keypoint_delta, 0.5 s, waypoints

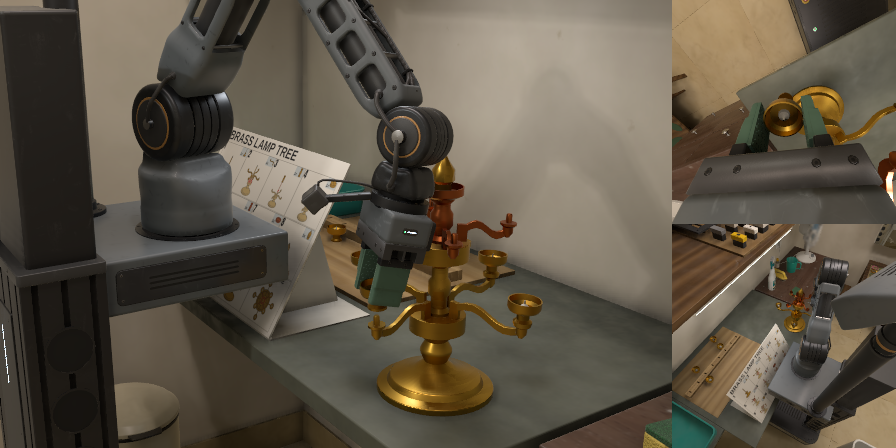R 53 352 940, -21 98 -3, -30 -3 95, 40. Base. Camera 533, 0 28 96, 100 -1 0

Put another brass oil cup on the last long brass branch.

R500513500497500509502501491 B500500500
